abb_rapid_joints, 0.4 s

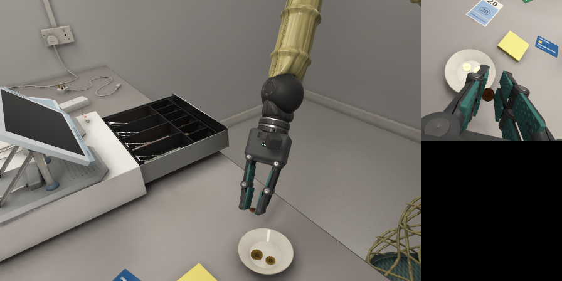R joints 135 2 42 115 69 1 59, 629 234 98, 20 61 -76, 96 -26 5, 20. Torso joints 529. Camera 598 673 527, 21 -82 -53, -98 -19 -8
MoveAbsJ [134.7,2.0,42.1,114.9,68.8,1.1,58.7], vmax, fine, tool0;
g_MoveTo 20.1;
Set_torso [529.1];

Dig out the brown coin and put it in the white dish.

MoveAbsJ [120.4,8.9,56.4,117.1,53.5,21.4,71.3], vmax, fine, tool0;
g_MoveTo 14.7;
